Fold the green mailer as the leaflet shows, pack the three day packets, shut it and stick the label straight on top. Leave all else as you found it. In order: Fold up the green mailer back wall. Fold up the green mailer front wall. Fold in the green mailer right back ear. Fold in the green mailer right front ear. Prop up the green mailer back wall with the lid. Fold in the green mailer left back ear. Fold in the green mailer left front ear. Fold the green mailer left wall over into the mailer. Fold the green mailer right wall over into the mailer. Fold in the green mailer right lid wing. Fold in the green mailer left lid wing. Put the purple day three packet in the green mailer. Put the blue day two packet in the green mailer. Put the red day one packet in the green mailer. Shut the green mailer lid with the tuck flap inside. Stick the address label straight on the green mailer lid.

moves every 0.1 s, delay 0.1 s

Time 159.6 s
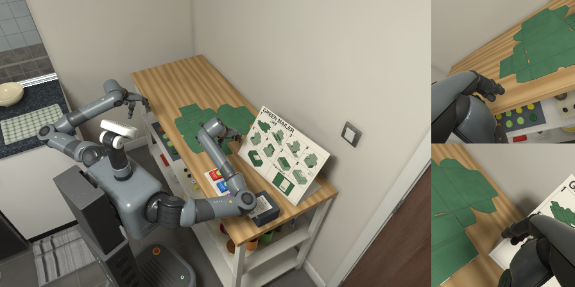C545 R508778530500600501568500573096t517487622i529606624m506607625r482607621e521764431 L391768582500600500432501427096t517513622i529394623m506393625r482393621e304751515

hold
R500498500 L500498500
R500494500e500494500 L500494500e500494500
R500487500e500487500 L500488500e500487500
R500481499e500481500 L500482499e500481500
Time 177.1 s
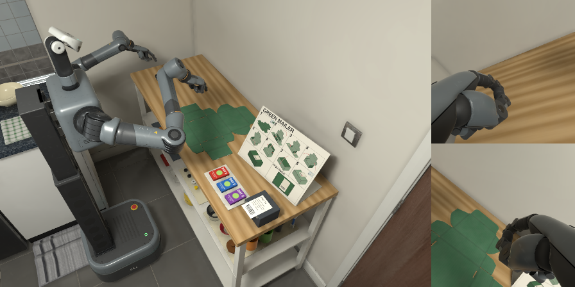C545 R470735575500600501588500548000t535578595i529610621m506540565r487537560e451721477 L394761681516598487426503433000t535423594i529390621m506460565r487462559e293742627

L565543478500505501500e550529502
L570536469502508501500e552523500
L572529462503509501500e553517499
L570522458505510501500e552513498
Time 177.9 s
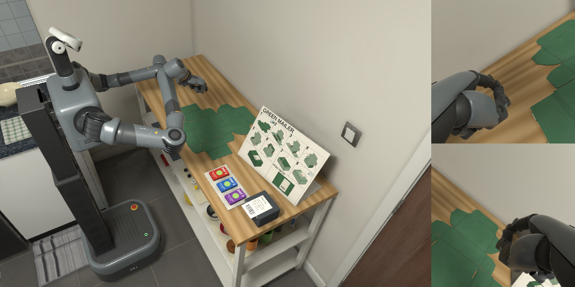C545 R470735574500600501588500548000t535578595i529610621m506540565r487537560e451721477 L448782651508600495411505455000t535423594i529390621m506460565r487462559e336754626

L533498469507508499500e525497496
L524498477506506500500e518496498
L514498486504503500500e512498499
L506500493
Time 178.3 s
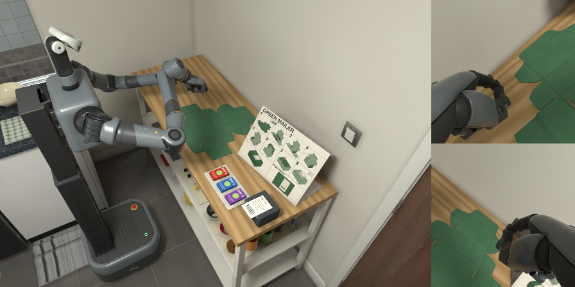C545 R470735574500600501588500548000t535578595i529610621m506540565r487537560e451721476 L459782641507600503407508463000t535423594i529390621m506460565r487462559e344753625

hold
hold
R501503499500499500500 L499503500
R511518492500495500500 L500518500500501499500
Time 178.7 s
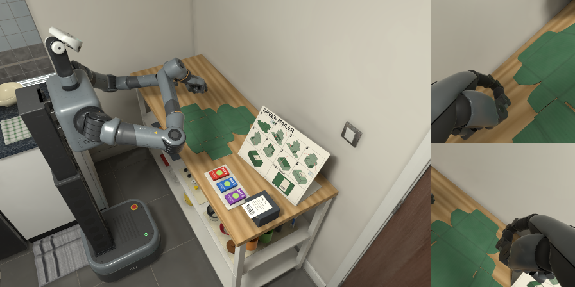C545 R470735574500600501587500549000t535578595i529610621m506540565r487537560e451721476 L460782640508600503407509464000t535423594i529390621m506460565r487462559e345754624

R522534483501491499500 L500535500
R528542479502489499500 L500539500
R529542479502488499500 L500534500
R528542479501488499500 L500529500
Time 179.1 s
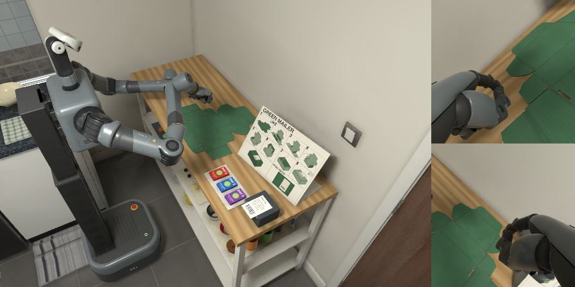C545 R479749568501600502580498560000t535578595i529610621m506540565r487537560e449726466 L460795640508600503407509465000t535423594i529390621m506460565r487462559e344757622

R526543480501488498500 L499526500
R526543481501488498500e490507477 L499516500
R527543480501489499500e492504481 L500505500
R528542479502489499500
